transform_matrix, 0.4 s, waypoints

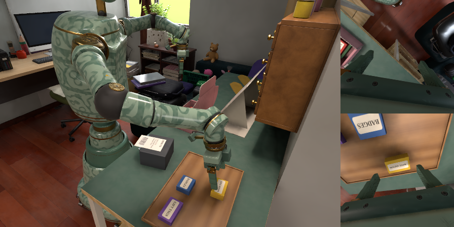R 528 -493 86, 19 -9 -98, 45 89 1, 90. L 437 263 197, 0 0 -100, 0 100 0, 110. Base. Camera 348 -989 629, 2 86 -52, 100 -1 2
right matrix: -0.871 0.451 0.195 0.528 0.442 0.892 -0.090 -0.493 -0.214 0.008 -0.977 0.086; gripper: 0.090
left matrix: -1.000 -0.001 0.000 0.437 -0.001 1.000 0.000 0.263 0.000 0.000 -1.000 0.197; gripper: 0.110
base: 0.000 0.000 0.000

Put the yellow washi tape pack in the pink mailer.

right matrix: -0.875 0.443 0.195 0.543 0.434 0.896 -0.089 -0.499 -0.214 0.007 -0.977 0.039
left matrix: -1.000 0.000 0.000 0.438 0.000 1.000 0.000 0.263 0.000 0.000 -1.000 0.197
